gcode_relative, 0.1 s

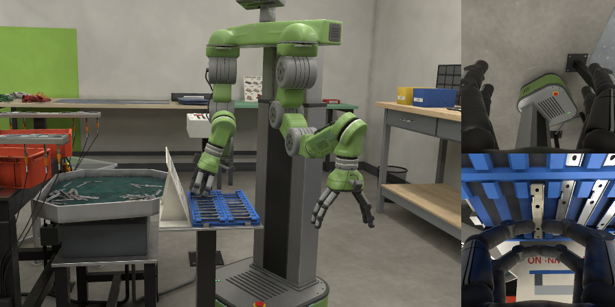R 394 64 101, 30 -18 -94, 51 86 0, 6, tips 19 -11 131, 18 12 130, -18 7 130, -18 -4 130. L 245 540 114, 0 0 -100, 83 -56 0, 126, tips 18 74 147, 18 -74 147, -18 -74 147, -18 74 147. Base. Camera 1234 1228 514, -63 -75 -18, -77 64 2

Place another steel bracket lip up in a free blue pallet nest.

T1 G91 G1 X0.0 Y0.1 Z-0.6 A0.0 B0.0 C0.0 S0.0
